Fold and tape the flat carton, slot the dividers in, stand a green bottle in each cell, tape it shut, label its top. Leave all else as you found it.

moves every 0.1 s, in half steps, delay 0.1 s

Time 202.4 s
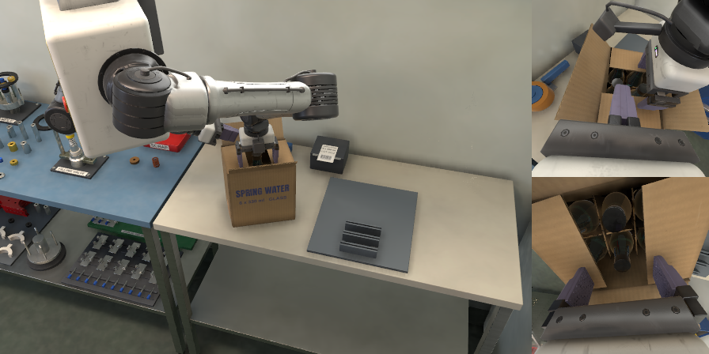C541 R487737540500600500599500516093e522646482 L471719556587547514516500401000e349699561

L479484593e480460603
L479500597e477454589
L480516581e479460563
L486534553e488478529
L495554520500500500500e497502492
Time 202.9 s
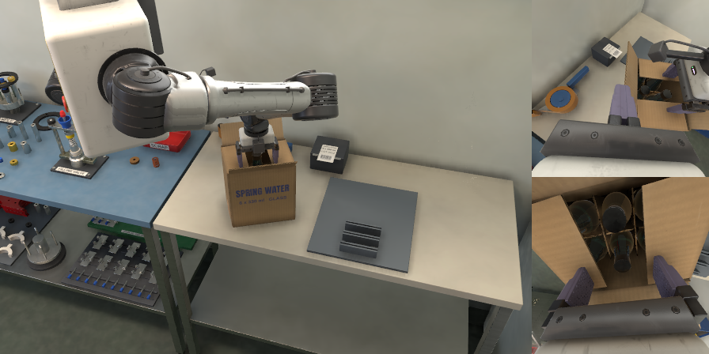C541 R487737540500600500599500516094e522646482 L466718579587547514516500401000e344689581

L498568498
L499572492
L499554488
L502524474
L505492462
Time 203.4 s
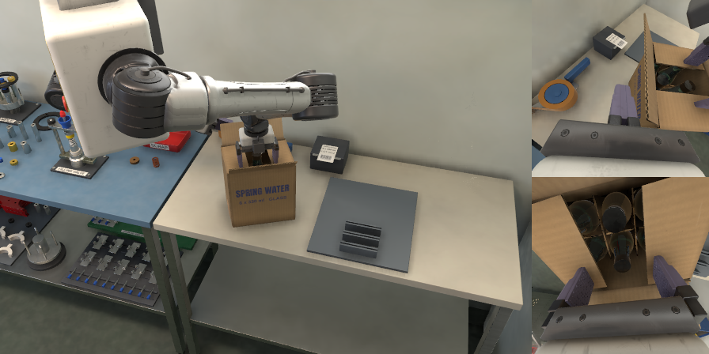C541 R487737540500600500599500516094e522646482 L466733579587547514516500401000e346693574

L506466452498500500500
L506460450492500499500
L506470452486500499500
L507480458482500497500
L505488462482500497500
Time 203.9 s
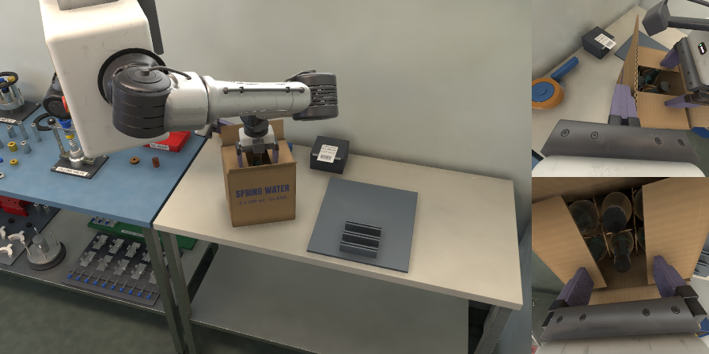C541 R487737540500600500599500516094e522646482 L468727567587547511516494401000e346695568

L505496462480500497500
L505504460480500497500
L505514458484502497500
L505524458492502499500
L503530462
